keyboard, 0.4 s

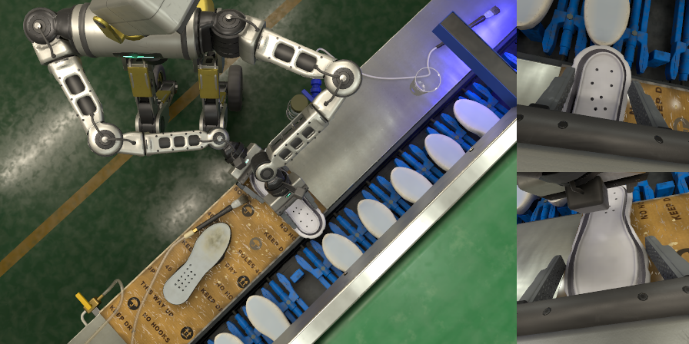R 37 1246 87, 75 33 -58, -62 0 -79, 106. L 122 1219 -2, 53 62 -58, -73 -1 -68, 71. Camera 1274, 0 100 10, 100 0 0

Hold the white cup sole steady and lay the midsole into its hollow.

R> z4 L> a1 r1 z39
